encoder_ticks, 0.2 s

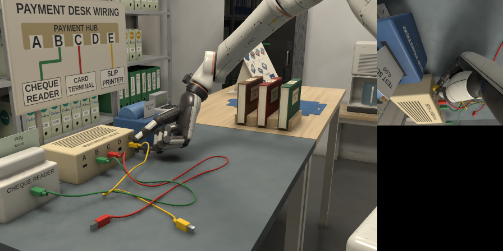R joints 8 40 87 34 66 67, 768 115 917, 46 86 -21, -25 -10 -96, 0, tips 19 66 175, 21 93 178, 10 64 89, -14 61 79, -31 59 72. Torso joints 490. Base. Camera 21 728 1223, 65 -71 -27, -74 -68 0
2136,2508,3034,2430,2799,2808,0,19,66,175,21,93,178,10,64,89,-14,61,79,-31,59,72,490,0,0,2048

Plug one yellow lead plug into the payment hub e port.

2130,2513,3022,2423,2798,2818,0,25,96,161,27,58,165,9,64,89,-14,62,79,-30,59,72,490,0,0,2048
